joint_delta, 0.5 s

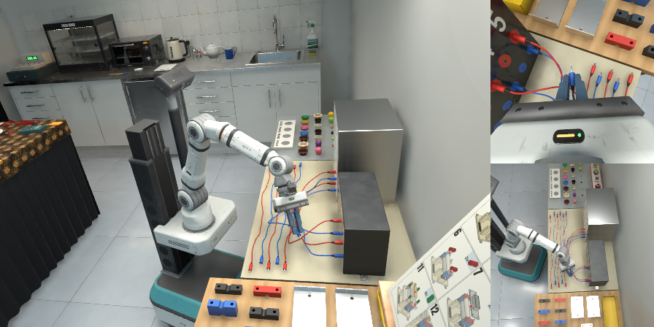R joints 11 17 90 -27 48 50, 650 -194 113, 38 -42 -82, -74 -68 1, 10. Torso joints 226. Base. Camera 998 -1059 909, -45 75 -49, 88 46 -11

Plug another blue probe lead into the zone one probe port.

R474457533630440247490
